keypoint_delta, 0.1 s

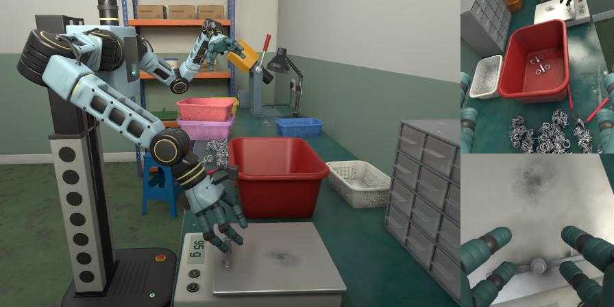R 4 379 612, 55 83 -11, -20 0 -98, 42, tips 19 -30 131, 19 29 131, -19 29 131, -19 -29 131. L -17 64 1342, 27 52 -81, -93 35 -9, 112, tips 19 66 131, 19 -66 131, -19 -66 131, -19 66 131. Camera 487, 0 32 95, 100 0 0

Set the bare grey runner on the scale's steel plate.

R492452501507500535493500465t500479500i500522500m500521500r500478500 L500500500499500500499500500
